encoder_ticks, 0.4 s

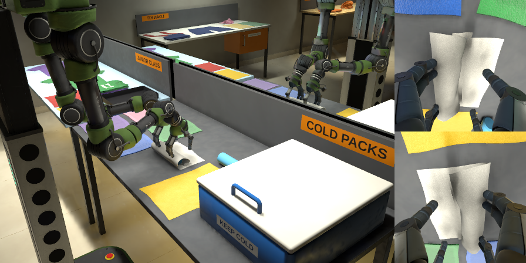R joints -23 1 98 -16 -62 -155, 509 -69 862, 0 0 -100, -100 -1 0, 84, tips 0 -52 145, 12 50 147, -12 50 147. L joints -24 2 97 -17 -62 -153, 513 61 862, 0 0 -100, 100 1 0, 85, tips 0 52 145, 12 -51 146, -12 -51 147. Torso joints 703. Base. Camera -240 -1343 1644, 50 75 -42, 82 -57 -4
1786,2057,3164,1861,1345,290,84,0,-52,145,12,50,147,-12,50,147,1777,2070,3149,1854,1340,310,85,0,52,145,12,-51,146,-12,-51,147,703,0,0,2048

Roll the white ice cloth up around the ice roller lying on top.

1801,2094,3127,1872,1349,274,84,0,-52,145,12,50,147,-12,50,147,1791,2106,3112,1862,1346,296,84,0,52,145,12,-50,146,-12,-49,146,702,0,0,2048
